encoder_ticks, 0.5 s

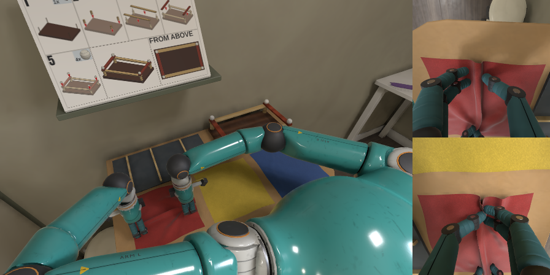R joints 123 -10 -76 58 -92 87 91, 353 273 16, 1 0 -100, -100 -3 -1, 0, tips 0 0 143, 12 11 145, -12 11 145. L joints 79 120 -73 126 -81 61 29, 352 442 18, 2 0 -100, 100 3 2, 21, tips 0 10 146, 12 -30 146, -12 -26 147. Torso joints 379. Base. Camera -29 322 719, 68 -24 -69, -36 -93 -3
3444,1939,1180,2703,1002,3038,3084,0,0,0,143,12,11,145,-12,11,145,2952,3409,1213,3483,1122,2747,2383,21,0,10,146,12,-30,146,-12,-26,147,379,0,0,2048

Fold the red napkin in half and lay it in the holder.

3443,1938,1179,2702,1001,3038,3083,0,0,8,139,12,4,143,-12,3,142,2949,3408,1210,3484,1120,2746,2384,0,0,-4,139,12,-18,144,-12,-14,143,379,0,0,2048
